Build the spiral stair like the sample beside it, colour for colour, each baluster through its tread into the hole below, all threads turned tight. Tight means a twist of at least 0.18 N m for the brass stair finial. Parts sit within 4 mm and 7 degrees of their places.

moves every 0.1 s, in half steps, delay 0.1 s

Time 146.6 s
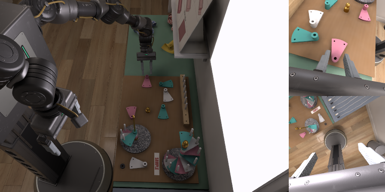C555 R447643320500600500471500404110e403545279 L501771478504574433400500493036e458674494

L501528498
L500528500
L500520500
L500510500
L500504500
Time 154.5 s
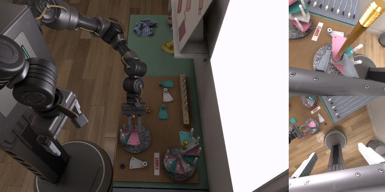C555 R447643320500600500471500404110e403545279 L486753378502574433400500497032e458689479

L505466535500486500500
L519466544500474500500
L539480548500464500500
L560496548498458499492
L579508549500452500500
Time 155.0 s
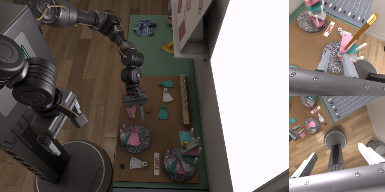C555 R447643320500600500471500404110e403545279 L494747389519574436404500471032e453685489

L587514551500450500500
L588514553500450500500e491502505
L588514553500448500500e496504498
L590514554500448500500
L587514552500450500500
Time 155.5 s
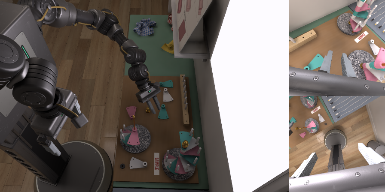C555 R447643320500600500471500404110e403545279 L518751404546574451428499431024e451686489

L588514555503448499500
L590514556503448499500
L588514553500448500500
L580518543500452500500
L568524530503456499500
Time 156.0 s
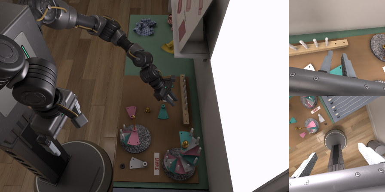C555 R447643320500600500471500404110e403545279 L542755418563574478467499406024e454691481

L550526516503466499500
L531522504500480500500
L515514500500492500500
hold
hold
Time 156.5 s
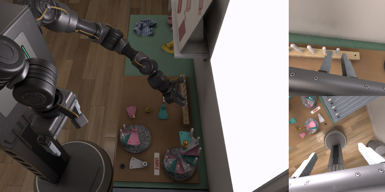C555 R447643320500600500471500404110e403545279 L550760420566575489484500401024e457694472

hold
hold
L505506498
L510512496
L517518494
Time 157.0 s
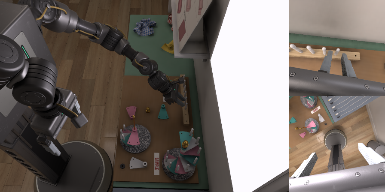C555 R447643320500600500471500404110e403545279 L551762420566575489484500401024e457695471

L521522496
L518520499
L512514498
L507506499
L503502497
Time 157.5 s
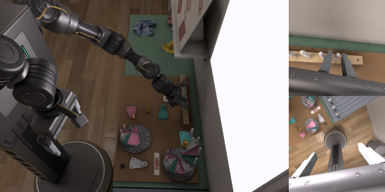C555 R447643320500600500471500404110e403545279 L555766419566574489484500401024e460696466

L500502500
hold
hold
L500500500500500500476
hold
hold
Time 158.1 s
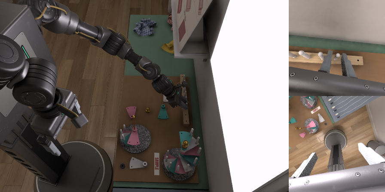C555 R447643320500600500471500404110e403545279 L555766419566575489484500401022e460696465

hold
hold
hold
L500498500
L500488500
L500474500e505488515
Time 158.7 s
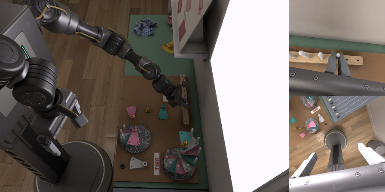C555 R447643320500600500471500404110e403545279 L555766419566575489484500401008e460695466

L500456500
L496440500500498500500
L480438502501496503500
L462446504501492503500
L433462505500490504500
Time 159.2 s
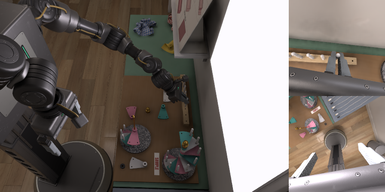C555 R447643320500600500471500404110e403545279 L552752419565575491486500401008e458692473

L408478508500490504500e458504545
L395488509500492504500
L389492507500492504500
L390492501500492504500
L387492491500494504500
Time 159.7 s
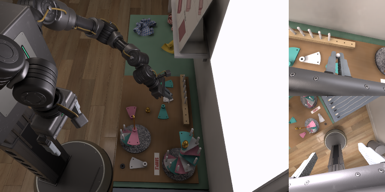C555 R447643320500600500471500404110e403545279 L526747421563577497495500400008e445694484

L388492478500496504500e455516514
L392492469500500506500e461520501
L394494457501504507500e464526488
L401496447501506507500e472530480
L406498434500510506500e480532468
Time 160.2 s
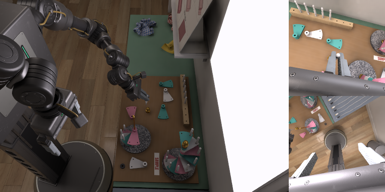C555 R447643320500600500471500404110e403545279 L497744413560580497495500400008e435700484

L415496427500512506500e489534457
L423498419502514505500e488540443
L425498413501516507500e488542433
L430496411500516506500e488540428
L430498411500518504500e488536424
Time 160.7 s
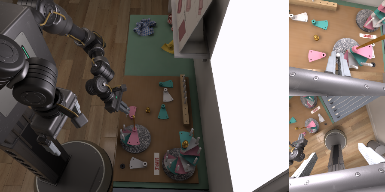C555 R447643320500600500471500404110e403545279 L475743392554583490482500402008e432710469

L434496408500520504500e490534418
L442494409500520504500e491528421
L457494415500520500500e501520427
L480494427499518497500e516508440
L516492446496516494500e533494466
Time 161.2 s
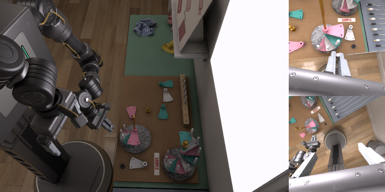C555 R447643320500600500471500404110e403545279 L460741368551584481465500406008e433716449

L546492467495516491500
L572492488492514488500
L584490500491512485500
L576492503493508486500
L558498502495506491500
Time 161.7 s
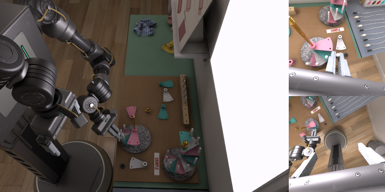C555 R447643320500600500471500404110e403545279 L475739362557577470453500412008e459702450

L531506498497504497500
L511514500
L502512505500500500500
hold
L499502502
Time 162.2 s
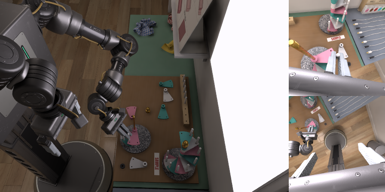C555 R447643320500600500471500404110e403545279 L482741362558574467451500413008e476686448

hold
hold
hold
hold
hold
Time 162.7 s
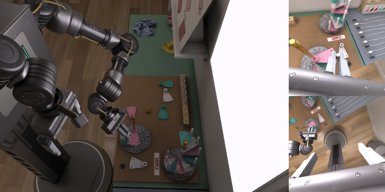C555 R447643320500600500471500404110e403545279 L482741363558574467451500413008e476686447

L500500500
hold
hold
hold
hold
L500504500
